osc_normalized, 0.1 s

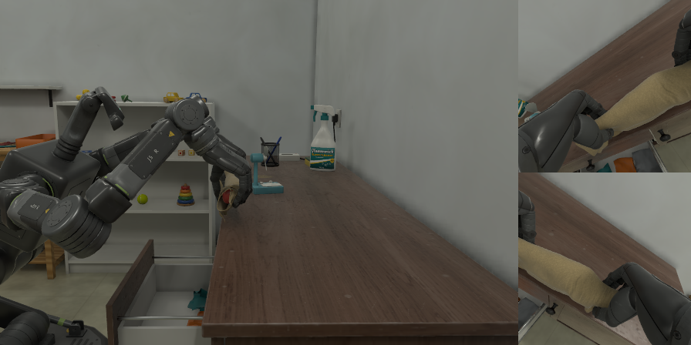R 676 -292 869, -2 15 -99, 100 7 -1, 24, tips 16 19 125, 21 60 126, 4 56 126, -13 52 122, -28 53 109. L 668 -107 867, 1 -9 -100, -100 -7 -1, 6, tips 15 -31 124, 22 -56 127, 4 -49 125, -13 -47 122, -28 -49 109. Base. Camera 706 -1235 1108, 3 98 -18, 100 -3 1

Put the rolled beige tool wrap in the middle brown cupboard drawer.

[-0.049, 0.043, -0.013, 0.008, 0.011, -0.002, 0.81, 0.000, 0.000, 0.000, 0.000, 0.000, 0.000, 0.000, 0.000, 0.000, 0.000, 0.000, 0.000, 0.000, 0.000, 0.000, -0.044, 0.043, -0.009, 0.006, 0.011, -0.005, 0.99, 0.000, 0.000, 0.000, 0.000, 0.000, 0.000, 0.000, 0.000, 0.000, 0.000, 0.000, 0.000, 0.000, 0.000, 0.000, 0.000, 0.000, 0.000]
